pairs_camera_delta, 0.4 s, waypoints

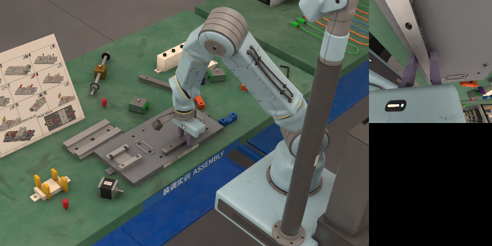R -7 43 1819, -4 77 63, -70 -47 54, 27. Base. Camera 1217, 4 -77 -63

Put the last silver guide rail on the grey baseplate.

position x=-9 y=-36 z=-4 rotation rx=+0.3 ry=-5.9 rz=-4.8 | base forward=+0 left=+0 turn_left=+0.0
